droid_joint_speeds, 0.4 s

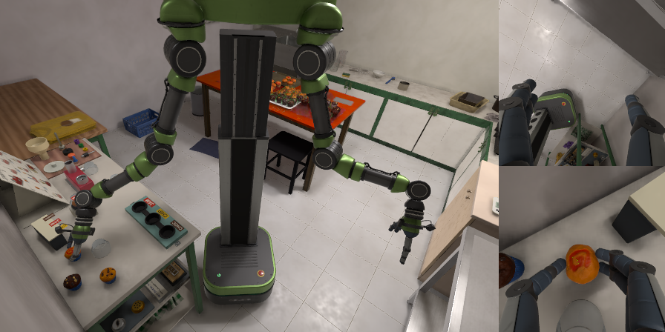R joints 70 16 50 56 -52 46, 344 -714 43, 20 -49 -85, -93 -38 0, 44, tips 0 -32 145, 12 28 146, -12 29 146. L joints 54 15 79 39 -79 107, 440 591 168, 3 2 -100, 96 -28 2, 126, tips 0 75 145, 12 -74 147, -12 -74 147. Torso joints 833. Base. Camera 993 -86 1022, -77 9 -63, 7 100 5

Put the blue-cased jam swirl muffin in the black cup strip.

[0.02, -0.28, 0.66, -0.25, -0.10, 0.51, 0.68, 0.000, 0.000, 0.000, 0.000, -0.003, 0.000, 0.000, 0.000, 0.000, 0.00, 0.00, 0.00, 0.00, 0.00, 0.00, 0.00, 0.000, 0.000, 0.000, 0.000, 0.000, 0.000, 0.000, 0.000, 0.000, 0.000, 0.000, 0.000, 0.000]
